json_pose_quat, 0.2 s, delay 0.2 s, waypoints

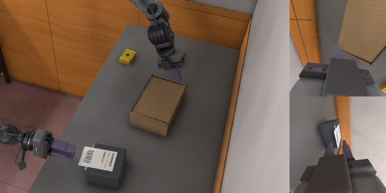R 411 -341 87, 98 13 -17, 17 3 99, 32. L 670 81 131, 47 -3 -88, -88 7 -47, 0. Camera 787 -932 1092, -16 66 -73, 95 30 6
{"right": {"position": [0.411, -0.341, 0.087], "rotation": [0.426, 0.502, 0.577, 0.483], "gripper": 0.032}, "left": {"position": [0.670, 0.081, 0.131], "rotation": [0.165, -0.660, 0.711, -0.176], "gripper": 0.000}}

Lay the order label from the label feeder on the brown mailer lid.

{"right": {"position": [0.425, -0.338, 0.085], "rotation": [0.425, 0.504, 0.576, 0.483]}}
